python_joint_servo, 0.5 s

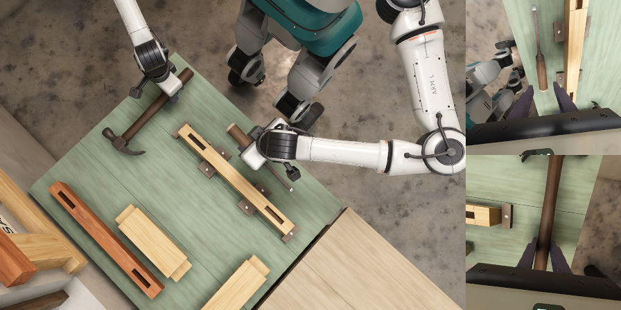R joints 73 28 -101 93 -105 72 68, 433 -113 28, -2 1 -100, 0 -100 -1, 33. L joints 75 59 -92 113 -88 66 141, 392 178 122, -5 -33 -94, 100 0 -6, 52. Torso joints 386. Base. Camera 612 318 1144, -15 -14 -98, -69 72 0
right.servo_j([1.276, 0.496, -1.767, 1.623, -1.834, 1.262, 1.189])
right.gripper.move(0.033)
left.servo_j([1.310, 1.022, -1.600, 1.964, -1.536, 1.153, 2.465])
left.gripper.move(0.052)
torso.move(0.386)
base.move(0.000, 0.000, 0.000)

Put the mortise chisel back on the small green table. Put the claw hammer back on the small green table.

right.servo_j([1.252, 0.474, -1.776, 1.565, -1.860, 1.230, 1.166])
right.gripper.move(0.058)
left.servo_j([1.321, 1.024, -1.592, 1.969, -1.524, 1.168, 2.468])
